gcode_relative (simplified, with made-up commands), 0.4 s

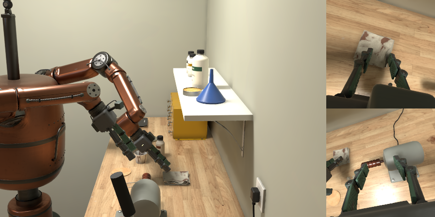R 547 -402 273, 57 0 -82, 0 -100 0, 71. L 682 -127 83, 65 -2 -76, -2 -100 0, 46. Camera 649 -1678 811, 1 96 -28, 100 -2 -1

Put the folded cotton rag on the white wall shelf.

T1 G91 G1 X-0.1 Y-0.1 Z0.0
T2 G91 G1 X-1.7 Y2.9 Z-28.2 A0.2 B-3.7 C0.0 S34.2
